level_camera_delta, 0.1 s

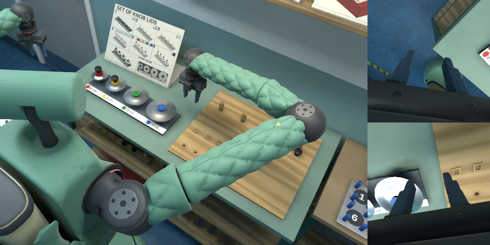R 72 979 953, -1 100 1, 82 1 -57, 48. L -644 942 1173, 0 100 0, 99 0 -10, 48. Base. Camera 1124, 3 77 64, 100 -4 0

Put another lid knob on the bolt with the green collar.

R551499478500500500500 L500500500
